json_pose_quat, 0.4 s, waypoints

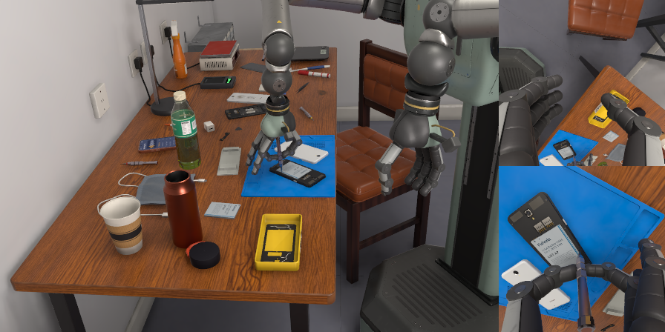R 498 -178 58, -1 -7 -100, 100 -8 0, 5, tips 0 -13 129, 23 81 144, 0 10 131, -23 81 144. L 472 292 216, 18 0 -98, 98 -2 18, 52, tips 0 36 145, 23 -34 146, 0 -34 146, -23 -34 146. Base. Camera 1056 971 770, -33 -80 -49, -90 42 -8
{"right": {"position": [0.498, -0.178, 0.058], "rotation": [0.022, 0.736, 0.676, -0.027], "gripper": 0.005, "thumb": [0.000, -0.013, 0.129], "index": [0.023, 0.081, 0.144], "middle": [0.000, 0.010, 0.131], "ring": [-0.023, 0.081, 0.144]}, "left": {"position": [0.472, 0.292, 0.216], "rotation": [0.063, 0.709, 0.699, 0.067], "gripper": 0.052, "thumb": [0.000, 0.036, 0.145], "index": [0.023, -0.034, 0.146], "middle": [0.000, -0.034, 0.146], "ring": [-0.023, -0.034, 0.146]}, "base": [0.000, 0.000, 0.000]}

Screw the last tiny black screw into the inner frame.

{"right": {"position": [0.498, -0.178, 0.066], "rotation": [0.026, 0.573, 0.819, -0.023], "gripper": 0.000, "thumb": [0.000, 0.008, 0.112], "index": [0.023, 0.082, 0.144], "middle": [0.000, -0.023, 0.098], "ring": [-0.023, 0.082, 0.144]}, "left": {"position": [0.472, 0.291, 0.216], "middle": [0.000, -0.034, 0.147], "ring": [-0.023, -0.034, 0.147]}}
